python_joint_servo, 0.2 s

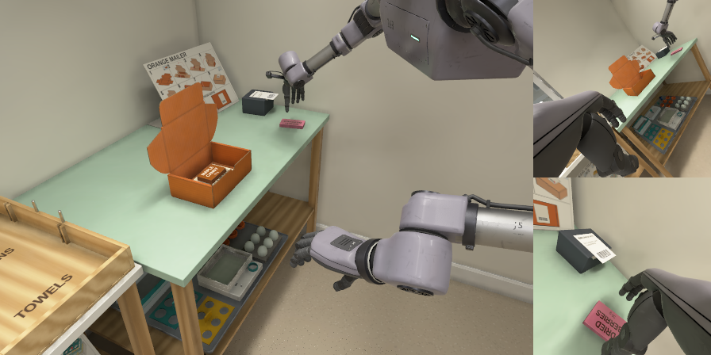R joints -33 60 77 25 -60 117, 191 -759 839, 1 1 -100, -27 -96 -1, 77, tips 15 1 124, 25 93 126, 5 93 125, -15 93 122, -37 89 109. L joints -48 48 136 70 -30 -48, 249 230 916, 20 -28 -94, -54 77 -34, 56, tips 15 -11 124, 24 -82 125, 5 -82 125, -14 -82 122, -35 -82 109. Torso joints 624. Base. Camera 386 721 1430, -6 -84 -53, -100 7 -1
right.servo_j([-0.581, 1.040, 1.347, 0.432, -1.053, 2.040])
right.gripper.move(0.077)
right.move_thumb(0.015, 0.001, 0.124)
right.move_index(0.025, 0.093, 0.126)
right.move_middle(0.005, 0.093, 0.125)
right.move_ring(-0.015, 0.093, 0.122)
right.move_little(-0.037, 0.089, 0.109)
left.servo_j([-0.841, 0.832, 2.372, 1.217, -0.516, -0.843])
left.gripper.move(0.056)
left.move_thumb(0.015, -0.011, 0.124)
left.move_index(0.024, -0.082, 0.125)
left.move_middle(0.005, -0.082, 0.125)
left.move_ring(-0.014, -0.082, 0.122)
left.move_little(-0.035, -0.082, 0.109)
torso.move(0.624)
base.move(0.000, 0.000, 0.000)

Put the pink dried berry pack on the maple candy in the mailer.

right.servo_j([-0.543, 1.028, 1.289, 0.443, -1.060, 2.022])
right.move_ring(-0.014, 0.093, 0.122)
right.move_little(-0.038, 0.093, 0.108)
left.servo_j([-0.841, 0.832, 2.372, 1.216, -0.516, -0.842])
left.gripper.move(0.055)
left.move_thumb(0.015, -0.012, 0.124)
left.move_index(0.024, -0.081, 0.125)
left.move_little(-0.036, -0.082, 0.109)
